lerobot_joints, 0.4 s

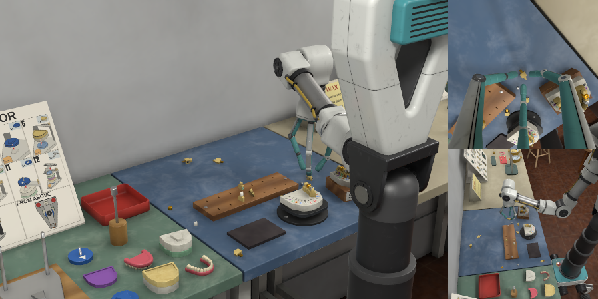R joints 21 -9 12 91 -14 -109 155, 512 -280 31, 0 0 -100, -98 -22 0, 29, tips 0 -21 199, 19 10 199, -18 10 200. Torso joints 514. Base. Camera -753 878 869, 74 -52 -42, -58 -82 -1
{"j1.pos": 20.6, "j2.pos": -9.4, "j3.pos": 11.7, "j4.pos": 90.7, "j5.pos": -13.8, "j6.pos": -108.6, "j7.pos": 154.8, "grip.pos": 17, "thumb_x.pos": 0.0, "thumb_y.pos": -21.0, "thumb_z.pos": 199.3, "index_x.pos": 18.6, "index_y.pos": 10.4, "index_z.pos": 199.5, "middle_x.pos": -18.1, "middle_y.pos": 10.4, "middle_z.pos": 199.7, "t1.pos": 514.3, "forward.pos": 0.0, "left.pos": 0.0, "turn_left.pos": 0.0}

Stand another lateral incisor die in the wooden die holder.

{"j1.pos": 19.9, "j2.pos": -9.2, "j3.pos": 12.0, "j4.pos": 88.6, "j5.pos": -13.5, "j6.pos": -105.8, "j7.pos": 155.1, "grip.pos": 17, "thumb_x.pos": 0.0, "thumb_y.pos": -20.8, "thumb_z.pos": 199.3, "index_x.pos": 18.1, "index_y.pos": 10.3, "index_z.pos": 199.4, "middle_x.pos": -18.2, "middle_y.pos": 10.4, "middle_z.pos": 199.7, "t1.pos": 514.3, "forward.pos": 0.0, "left.pos": -0.1, "turn_left.pos": 0.0}
